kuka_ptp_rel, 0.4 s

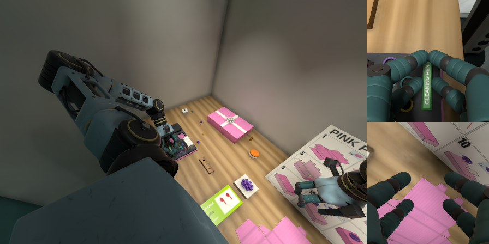R joints 82 24 -82 92 -97 94 -64, 478 -55 116, 0 0 -100, 65 -76 0, 36, tips 19 -26 131, 19 26 131, -19 26 131, -19 -26 131. L joints 50 118 -96 118 143 -61 -36, 201 364 46, 0 -72 -70, -100 0 1, 0, tips 19 8 130, 19 -7 130, -19 -13 131, -19 12 131. Torso joints 643. Base. Head 60 46. Camera 93 71 564, 35 60 -72, 86 -51 0

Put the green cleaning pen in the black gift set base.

R: GRIP(36.0)
L: GRIP(16.0)
L: SET_thumb({thumb_x 0.0, thumb_y 6.6, thumb_z 1.3})
L: SET_index({index_x 0.0, index_y -7.9, index_z 1.2})
L: SET_middle({middle_x 0.0, middle_y -4.7, middle_z 1.0})
L: SET_ring({ring_x 0.0, ring_y 5.4, ring_z 1.0})
